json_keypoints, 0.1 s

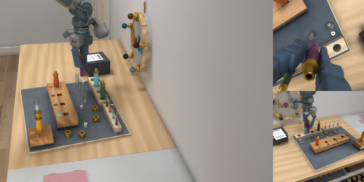R 556 403 142, 1 1 -100, 53 85 1, 22. Base. Camera 625 -1000 822, 11 86 -51, 99 -10 4
{"arm": {"points": [555.5, 402.5, 261.5, 545.0, 385.5, 141.3, 567.3, 421.4, 141.7]}, "base": [0.0, 0.0, 0.000]}

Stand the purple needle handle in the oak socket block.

{"arm": {"points": [524.9, 363.7, 263.1, 519.6, 355.4, 143.1, 530.2, 372.6, 143.1]}, "base": [0.0, 0.2, 0.000]}
